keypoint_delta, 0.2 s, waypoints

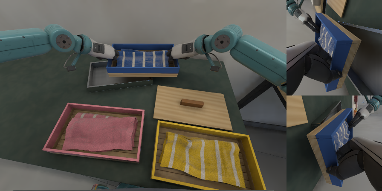R 148 360 467, 0 77 64, -100 -1 0, 1, tips 15 38 124, 21 54 125, 6 54 125. L -150 361 467, 0 77 64, -100 0 1, 1, tips 16 -38 124, 18 -54 125, 4 -54 126. Base. Head 0 55. Camera 467, 0 82 57, 100 0 0

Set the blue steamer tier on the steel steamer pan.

R500499499496500500505500500t502522490i499488495m499488493 L500499499504500501495500501t504475489i502515493m501512494 B499501506
